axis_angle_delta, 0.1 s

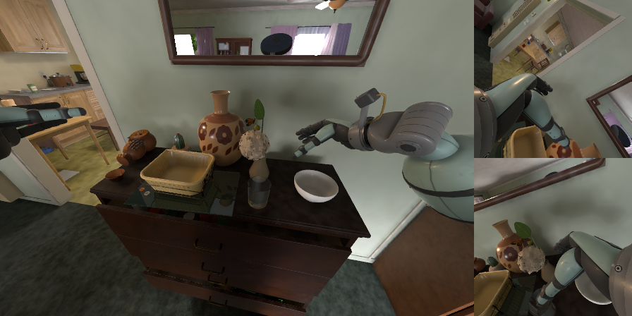R 504 -221 256, 40 66 -64, 87 -49 4, 96, tips 15 -12 123, 21 106 124, 4 106 125, -13 107 122. L 495 301 365, 82 -57 -3, -56 -82 8, 96, tips 15 12 123, 21 -106 124, 4 -106 125, -13 -107 122. Camera 138 -10 458, 83 -9 -54, -11 -99 0

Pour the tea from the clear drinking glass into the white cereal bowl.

right position: 0.0 1.8 -5.1; rotation: -0.49 0.86 0.12 4.4
left position: -0.2 -0.2 0.1; rotation: 0.50 -0.57 -0.65 0.4
